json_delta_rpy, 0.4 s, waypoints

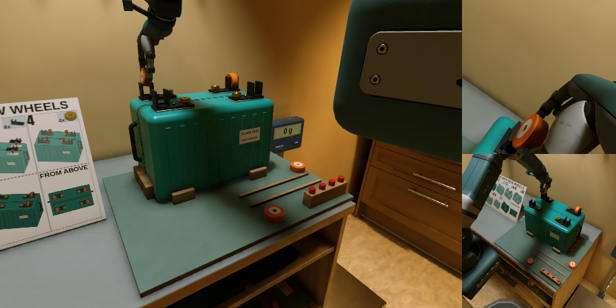R 748 39 310, 3 15 -99, 98 -17 0, 29, tips 15 16 124, 15 74 126, 7 45 65. Base. Camera 57 334 399, 69 -60 -41, -65 -76 1

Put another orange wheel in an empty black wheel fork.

{"arm": {"position": {"x": -0.1, "y": 2.2, "z": -13.0}, "grip": 0.14, "thumb": {"thumb_x": 0.2, "thumb_y": 6.8, "thumb_z": -0.8}, "index": {"index_x": 0.5, "index_y": -6.4, "index_z": -0.9}, "middle": {"middle_x": 0.0, "middle_y": 0.0, "middle_z": -0.1}}}
